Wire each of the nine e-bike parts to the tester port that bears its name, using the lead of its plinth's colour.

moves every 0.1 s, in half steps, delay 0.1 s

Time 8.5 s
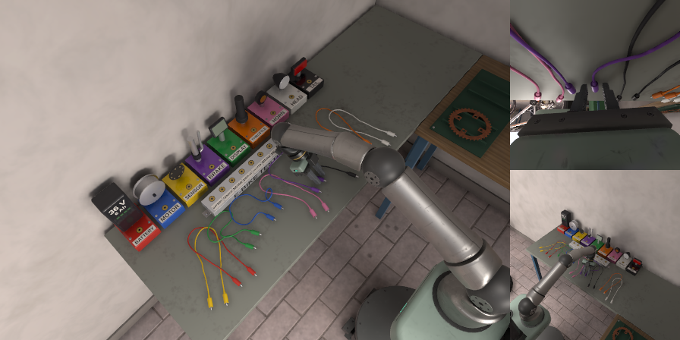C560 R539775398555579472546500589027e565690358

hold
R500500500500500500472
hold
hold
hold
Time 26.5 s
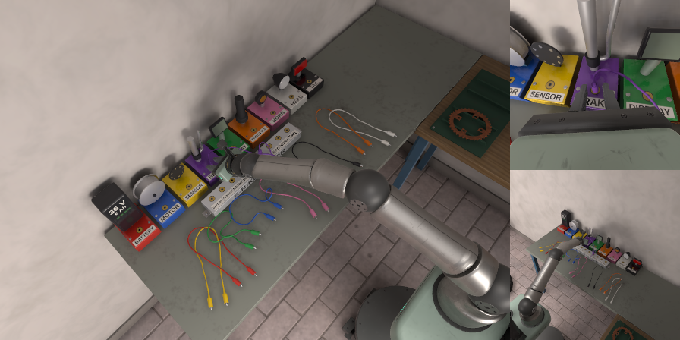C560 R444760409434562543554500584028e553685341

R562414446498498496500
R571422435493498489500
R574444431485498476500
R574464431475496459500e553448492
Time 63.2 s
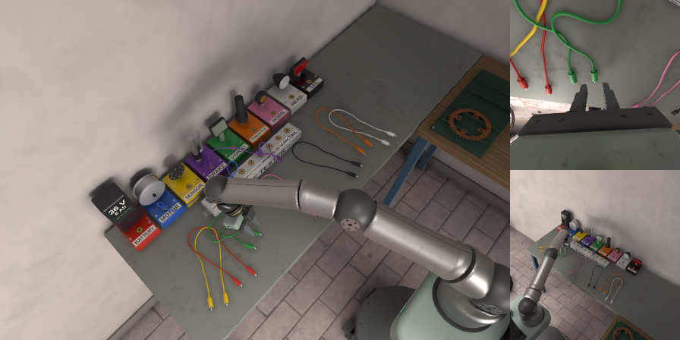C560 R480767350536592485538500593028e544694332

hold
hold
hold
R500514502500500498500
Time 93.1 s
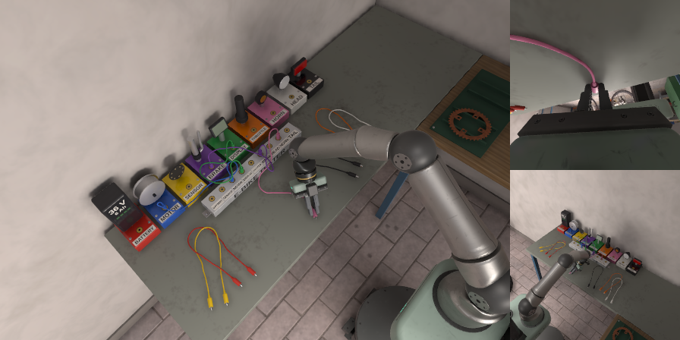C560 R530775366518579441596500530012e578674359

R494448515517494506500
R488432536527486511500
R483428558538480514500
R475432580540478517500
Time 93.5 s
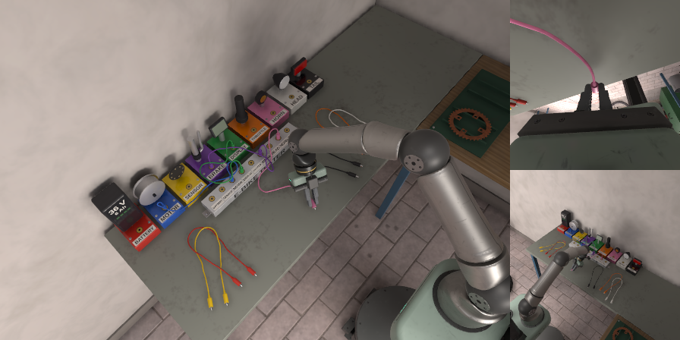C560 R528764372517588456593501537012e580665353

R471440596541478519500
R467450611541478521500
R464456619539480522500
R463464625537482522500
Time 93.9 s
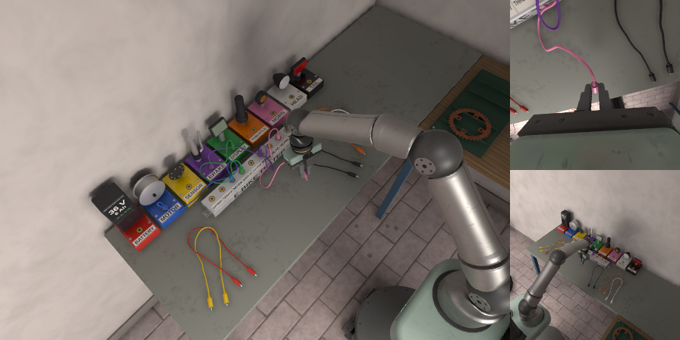C560 R522751394507599488585500552012e582659348

R461474628535482524500
R459482628535484526500
R461488632533488526500
R461496632533496526500
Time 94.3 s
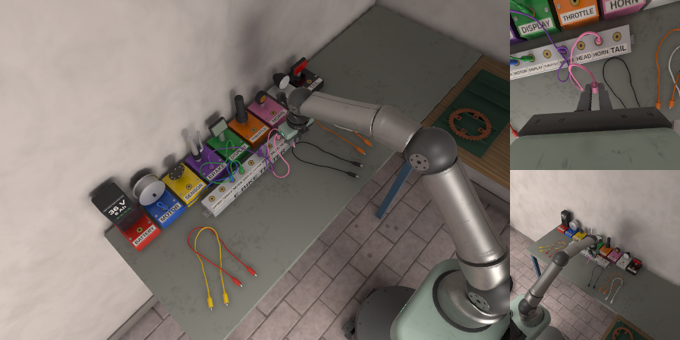C560 R513745422489598514578500562012e582663352

R459502630536502528500
R461512628538506530500
R462522623540506531500
R467534609540506533500
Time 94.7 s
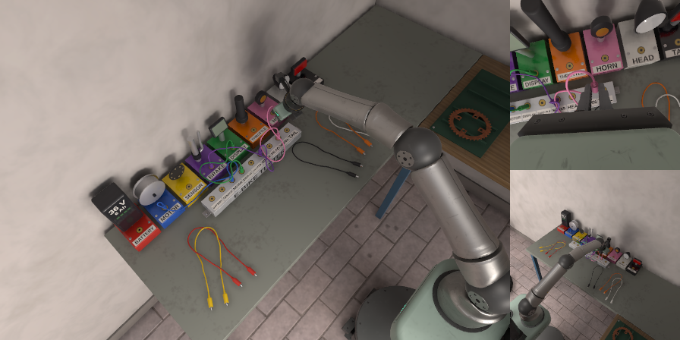C560 R505746450470587539579499561012e580673360

R474544588540506531500
R483550560535504526500
R488552536526502519500
R496536517513500510500
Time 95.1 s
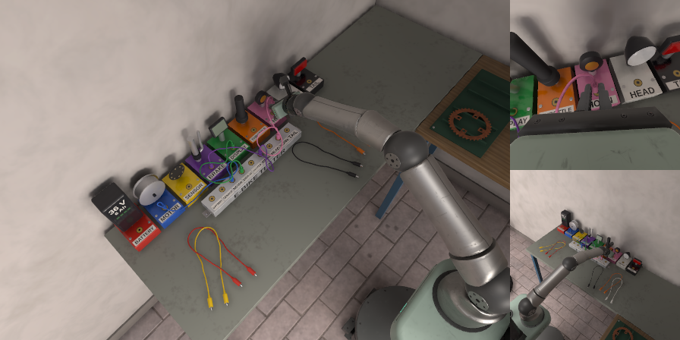C560 R499755467456565562581499559012e578682365

R500520504505500505500
hold
hold
hold
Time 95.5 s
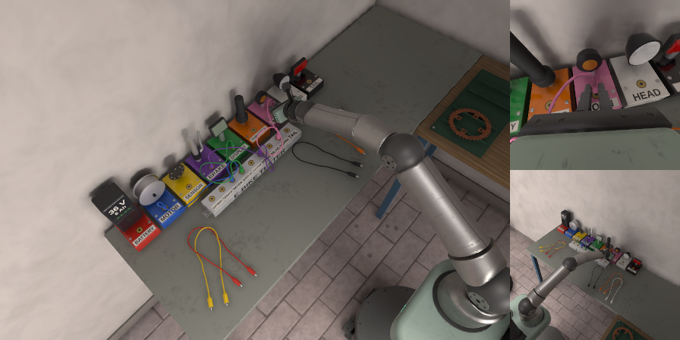C560 R499758468453561564581500559012e576685365

hold
R500512502
R502522502
R502524502
R500520500
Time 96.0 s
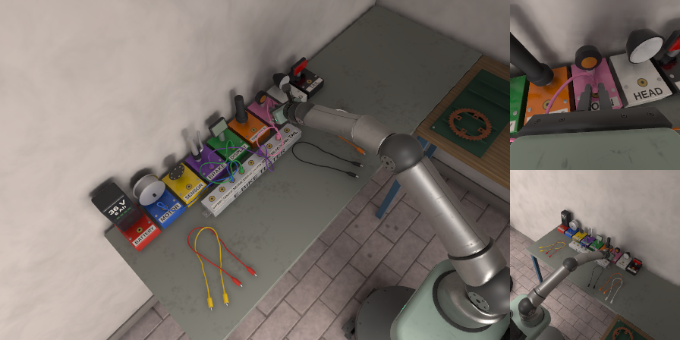C560 R499761468453561564581500559012e576686366

R500528500
R502540498
R502552498
R504554498
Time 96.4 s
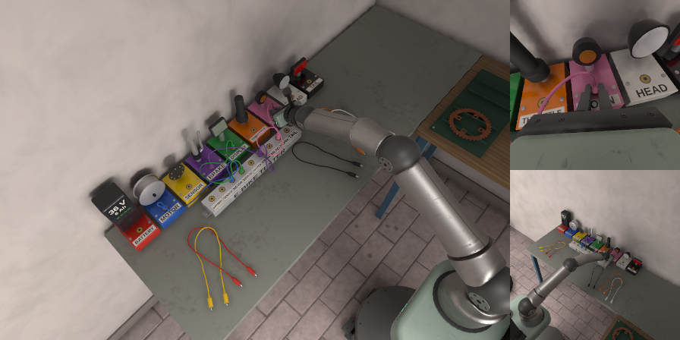C560 R499764468453560565581500559012e575688366

R504556498
R504552498
R502536498
R502516500
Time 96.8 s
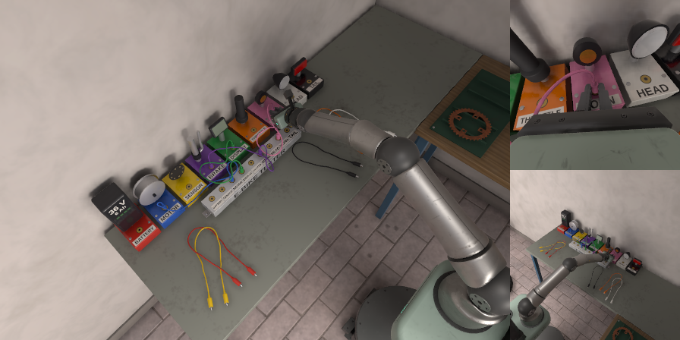C560 R499764468451556567581500559012e574689365

R500506500
R500498502
hold
R500496502
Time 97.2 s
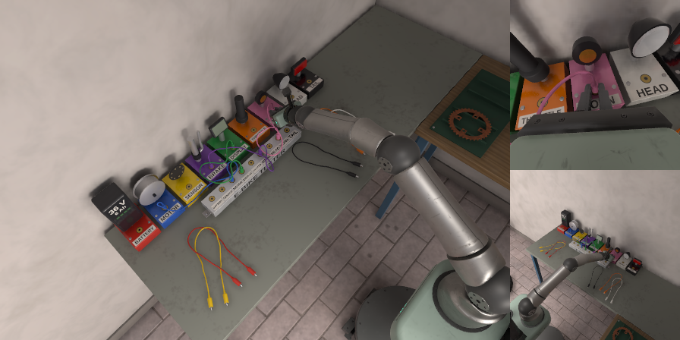C560 R499764468453561564581500559012e575688366

hold
hold
R500496500502500500516
hold
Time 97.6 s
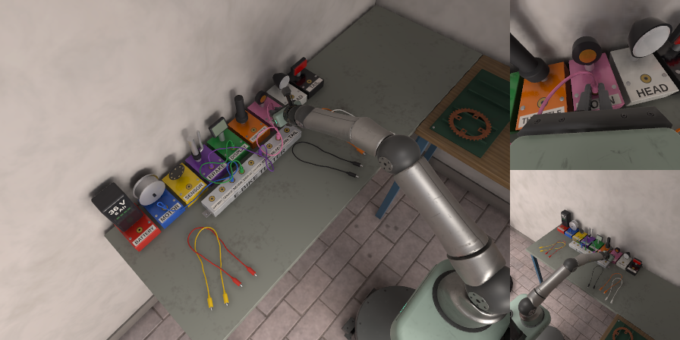C560 R499764468453561564581500559014e576688366

hold
R500504500
R505488495
R516460486500502500500
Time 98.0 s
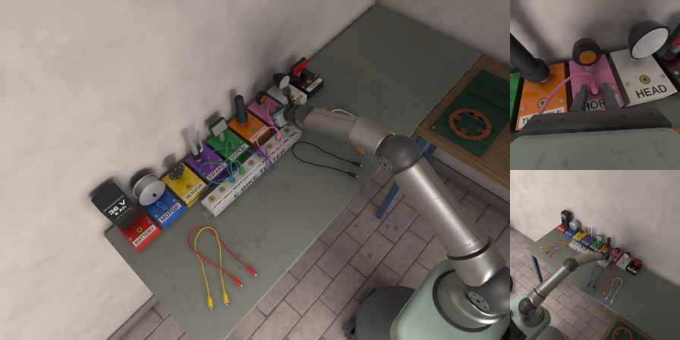C560 R499764468454561564581500559028e575688366

R537432473500504500500
R562416464498504500500
R590416461496506498500
R608428461491510495500
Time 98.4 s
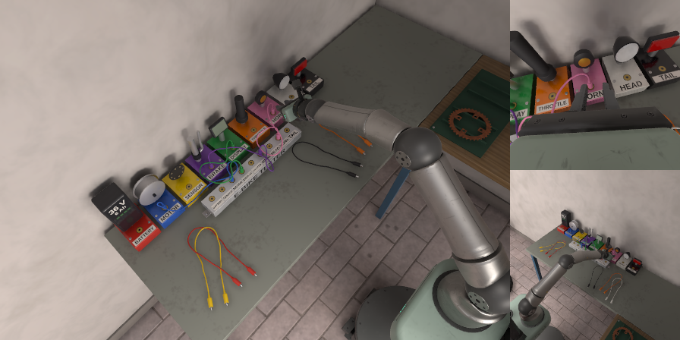C560 R510748462455561565582500557028e581673360

R617448464480512486500
R627464467463514478500e585446486
R635478468450514472500
R639488469446510470500
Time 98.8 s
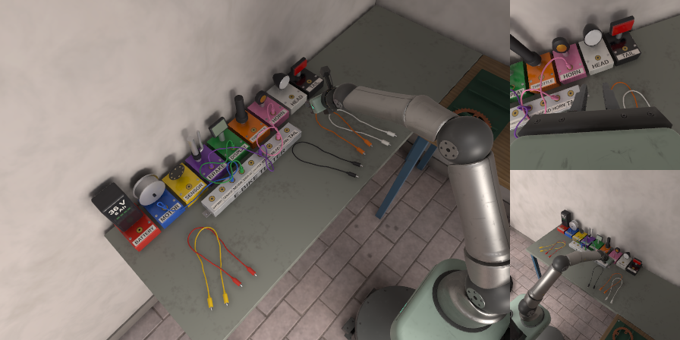C560 R537738454469578555588500548028e597655353

R640500471444500470500
R642512475444488468500
R640524477444480466500
R637536480446476466500
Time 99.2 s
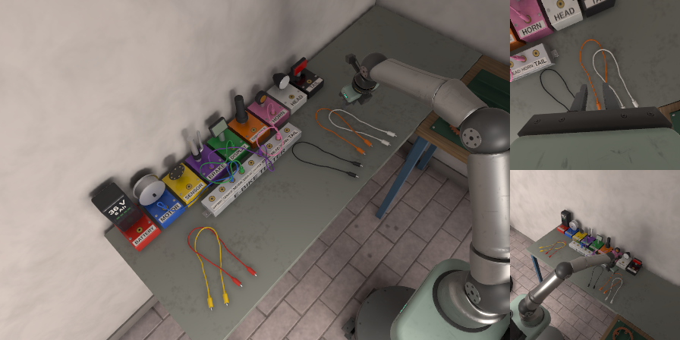C560 R567738448490598519586499551028e610655357

R633548482447474464500
R623558485449472460500
R607568487453472457500
R587576490456470455500
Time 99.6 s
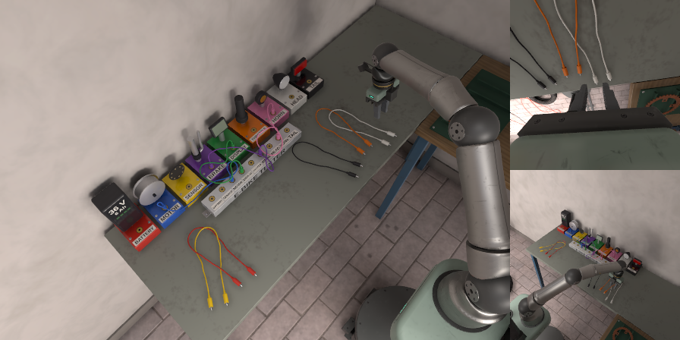C560 R595749444518597481573499568028e613669370

R566574494463470458500
R542572497472472467500
R524558497483478478500
R510536499493486489500
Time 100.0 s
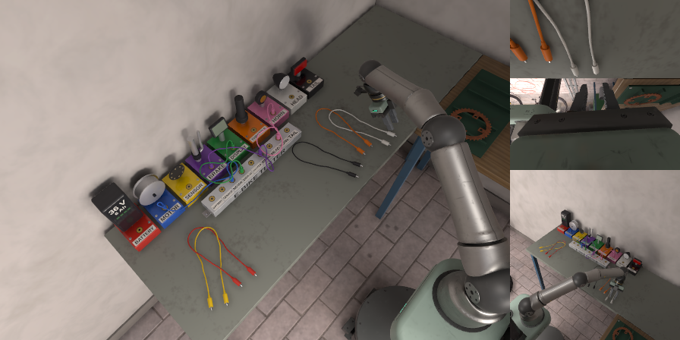C560 R608764443548581466557500582028e606689380

R504516500
R500506500
hold
hold
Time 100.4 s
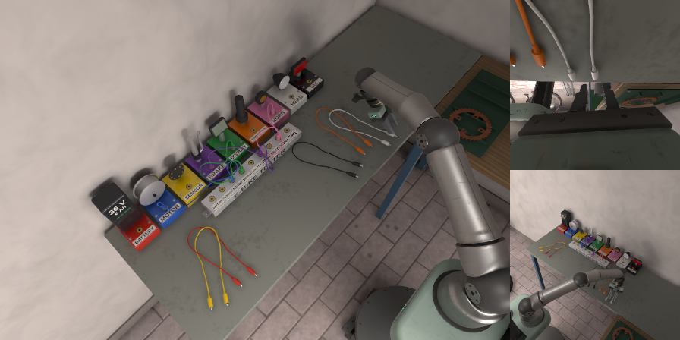C560 R608768443552579467554500584028e604693381

hold
R500512502
R500524502500498498500
R500532502
R500530500
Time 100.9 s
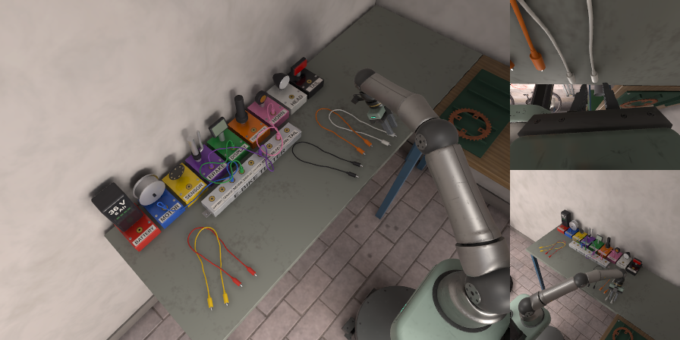C560 R608770443552579467554500584028e604694381

R502522500
R500512500
hold
R500502500
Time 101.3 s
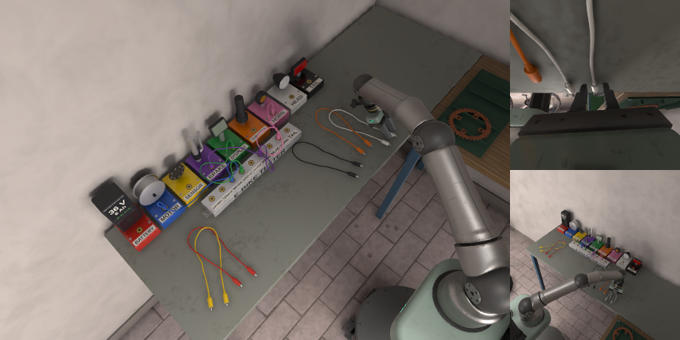C560 R609775443553578467553499585028e603697382

hold
hold
R500498500500500500472
hold
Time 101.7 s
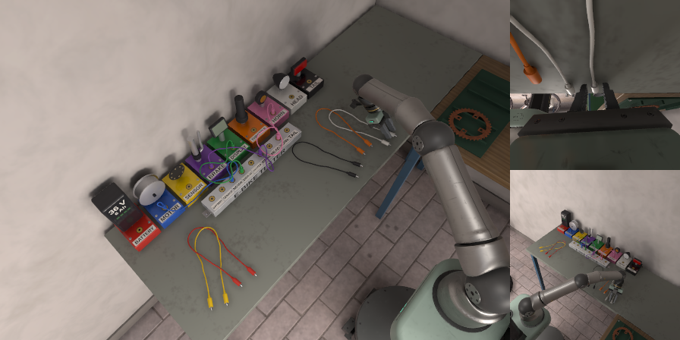C560 R609775443553579467553499585028e603697382

R500500500
hold
R498496500500500502500
R494474503505504507500
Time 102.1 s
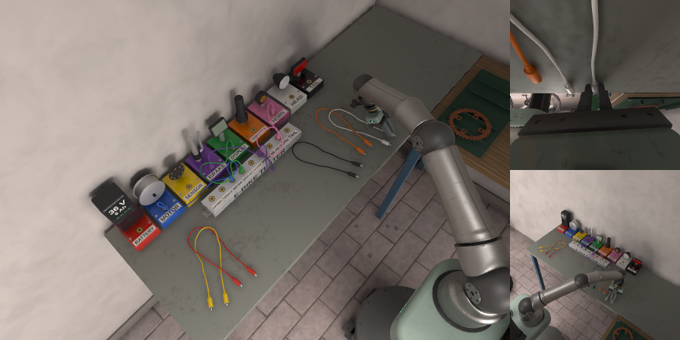C560 R608775443552579467553500585011e603697382

R487448508510510515500
R471436514517520522500
R456434521521530528500
R439438529526532531500
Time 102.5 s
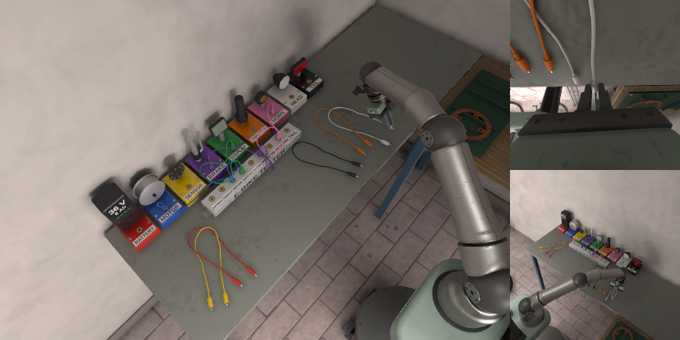C560 R604764446538588470563499578012e606689380

R426444537528530531500
R412450543530530529500
R403456548533530526500
R393462551535530524500
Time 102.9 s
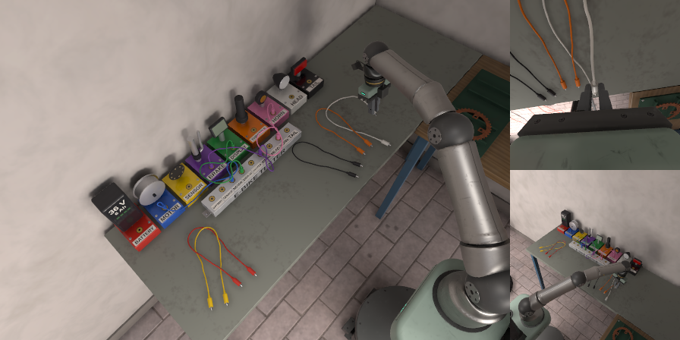C560 R586752454512598485580500561012e608684378

R386468554537528524500
R382478558539526522500
R380484561539522520500
R376494561541510519500
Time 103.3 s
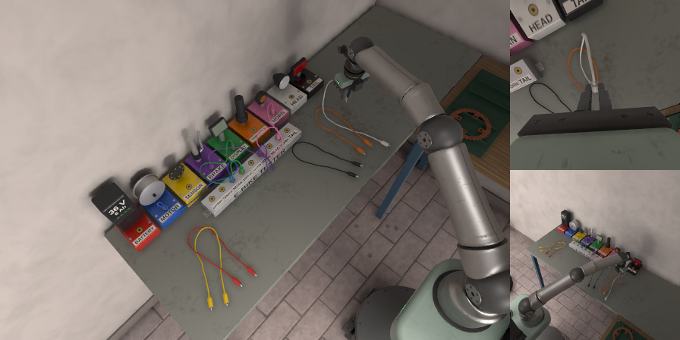C560 R561745466494599513591500542012e601683376

R376502561545498521500
R380510559547492521500e469518496
R388520556547490521500e474522499
R401534550547490523500e477514497
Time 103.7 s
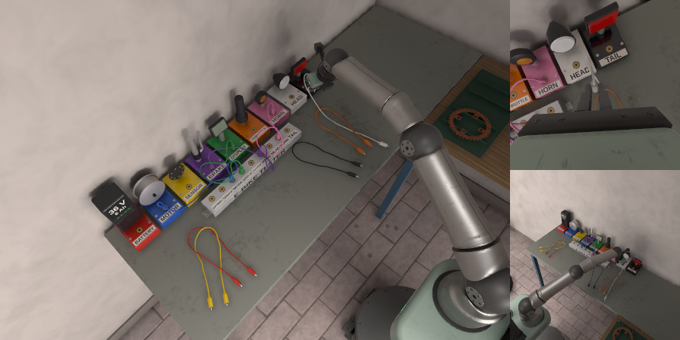C560 R535746479479588543590500543012e591689375

R418544540547490523500e481510494
R445550529539492520500
R468550516530496515500
R487536508517498508500
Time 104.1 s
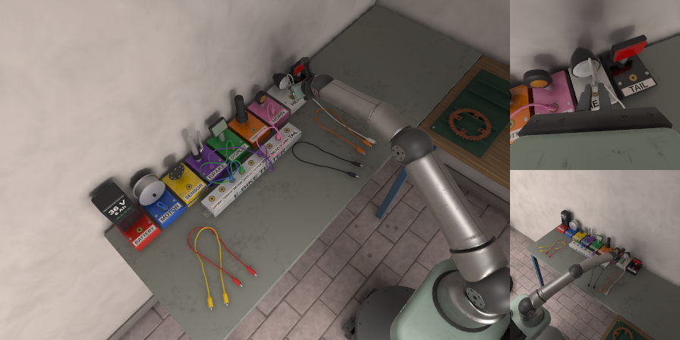C560 R519755487464567565588500548012e587693374

R496520502506498503500
hold
hold
hold
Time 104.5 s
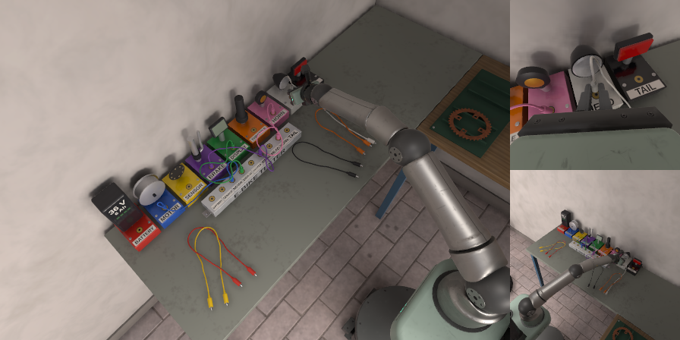C560 R518759488461562569587500549012e585694374

hold
R502510500
R502520500
R502524500
R500522498
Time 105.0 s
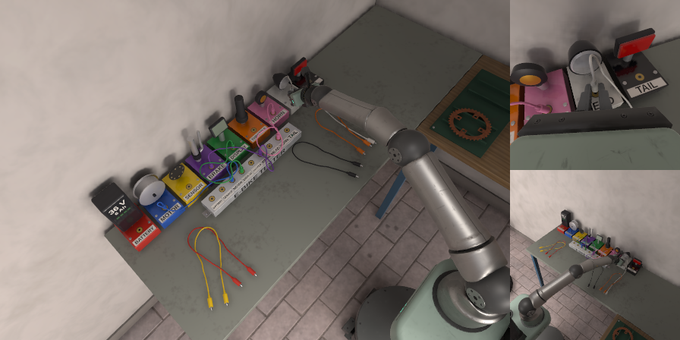C560 R518761488462562568587500549012e585695375

R500528498
R502538496
R502554496
R502558496
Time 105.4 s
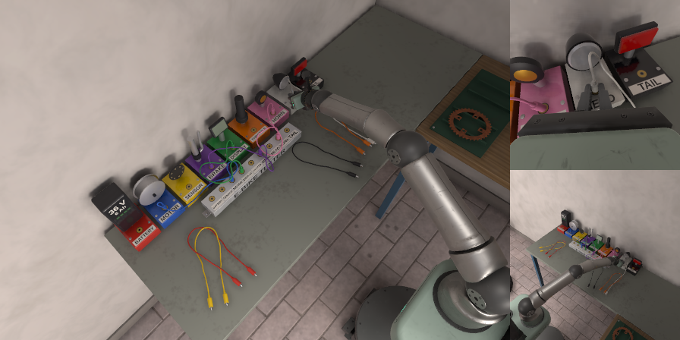C560 R518765487461560570587500549012e585696375

R502552496
R502550496
R502532498
R502512500
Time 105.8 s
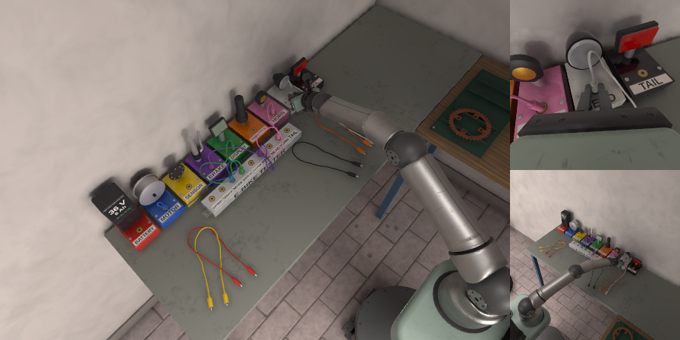C560 R518765487460558571587500549012e584696374

R500502500
R500494500
hold
hold
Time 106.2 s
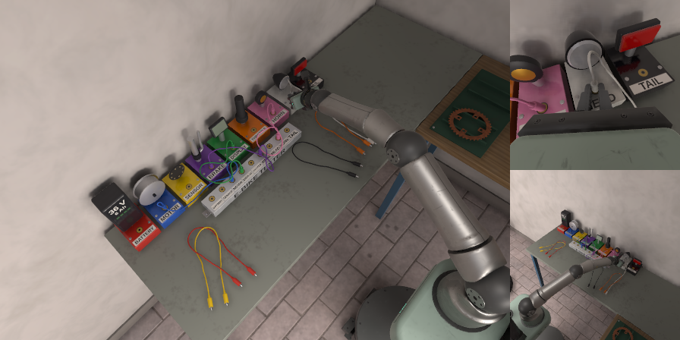C560 R518765487462562568587500549012e585697375

R500500500
hold
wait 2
R500500500500500500510
R500500500500500500508
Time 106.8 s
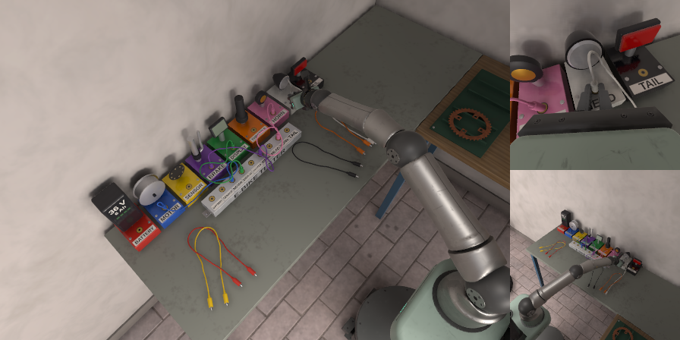C560 R518765487462562568587500549012e585697375

hold
hold
R503490496
R510462487
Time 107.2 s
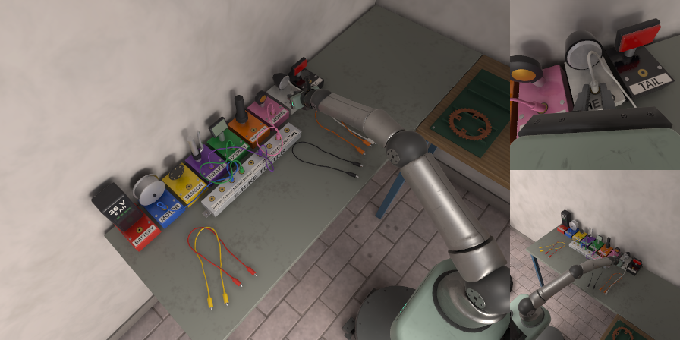C560 R518765487462562568587500549020e585697375

R523434475500502500500
R541416459500504500500
R558414447500504498500
R575424439496506497500
